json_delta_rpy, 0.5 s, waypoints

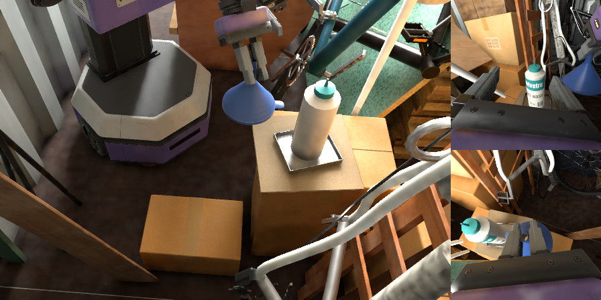R 619 -71 735, 65 -17 -74, -26 -97 0, 18. L 547 127 743, 97 -24 -7, -25 -93 -28, 94. Camera 1017 -520 1289, -43 41 -80, 66 75 3

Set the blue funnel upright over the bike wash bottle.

{"right": {"position": {"x": 39.6, "y": 63.3, "z": 102.7}, "rotation": {"roll": -0.1, "pitch": -0.1, "yaw": 6.9}, "grip": 0.00}, "left": {"position": {"x": 0.0, "y": 0.1, "z": 0.0}}}
